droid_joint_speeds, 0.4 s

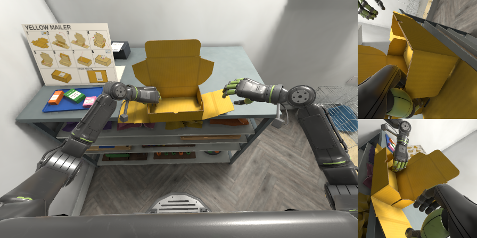R joints 17 46 -6 109 87 -58 -55, 498 -227 120, 48 26 -84, 31 84 44, 42, tips 15 18 124, 21 75 125, 4 75 125, -12 76 122, -28 78 109. L joints 37 26 -32 89 60 -63 -74, 580 115 23, 58 0 -82, 0 100 -1, 0, tips 12 -43 123, 16 -55 126, 4 -52 126, -12 -49 121, -27 -49 109. Torso joints 376. Base. Head -1 54. Camera 92 -3 535, 59 -1 -81, -2 -100 0

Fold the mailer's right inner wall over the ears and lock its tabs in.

[-0.49, -0.13, 0.47, -0.37, 0.35, 0.26, -0.51, 0.56, 0.000, 0.000, 0.000, 0.000, 0.000, 0.000, 0.000, 0.000, 0.000, 0.000, 0.000, 0.000, 0.000, 0.000, 0.000, 0.00, 0.00, 0.00, 0.00, 0.00, 0.00, 0.00, 1.00, 0.000, 0.000, 0.000, 0.000, 0.000, 0.000, 0.000, 0.000, 0.000, 0.000, 0.000, 0.000, 0.000, 0.000, 0.000, 0.000, 0.000, 0.000, 0.000, 0.00, 0.00]
